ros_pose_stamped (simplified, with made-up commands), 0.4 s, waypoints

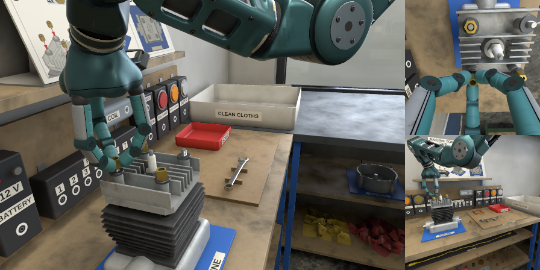R 404 423 1058, 0 0 -100, -97 24 0, 7, tips 0 -11 152, 10 6 152, -11 6 152. Base. Camera 81 627 1231, 58 -72 -37, -79 -62 -4
pose: {position: {x: 0.4044, y: 0.4230, z: 1.0576}, orientation: {x: 0.615, y: -0.788, z: 0.000, w: 0.000}}
gripper: {position: 0.0068}
thumb: {thumb_x: 0.0000, thumb_y: -0.0110, thumb_z: 0.1521}
index: {index_x: 0.0104, index_y: 0.0060, index_z: 0.1516}
middle: {middle_x: -0.0105, middle_y: 0.0061, middle_z: 0.1517}
base: {forward: 0.0000, left: 0.0000, turn_left: 0.000}

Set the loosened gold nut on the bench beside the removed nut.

pose: {position: {x: 0.4034, y: 0.4233, z: 1.0612}, orientation: {x: 0.615, y: -0.788, z: 0.000, w: 0.000}}
gripper: {position: 0.0089}
thumb: {thumb_x: 0.0000, thumb_y: 0.0087, thumb_z: 0.1408}
index: {index_x: -0.0122, index_y: -0.0072, index_z: 0.1353}
middle: {middle_x: 0.0136, middle_y: -0.0078, middle_z: 0.1350}
